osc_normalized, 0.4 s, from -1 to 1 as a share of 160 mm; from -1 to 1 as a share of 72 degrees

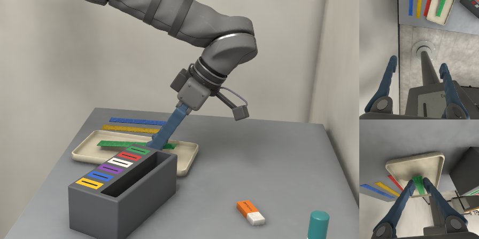R 592 -197 39, -45 25 -86, -50 -87 0, 24. L 339 23 326, 0 0 -100, -40 -91 0, 124. Camera 344 -1125 469, 28 89 -37, 96 -28 4

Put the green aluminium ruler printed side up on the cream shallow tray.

[-0.001, 0.000, -0.044, 0.000, 0.000, 0.000, 0.37, 0.000, 0.000, 0.000, 0.000, 0.000, 0.000, -1.00]
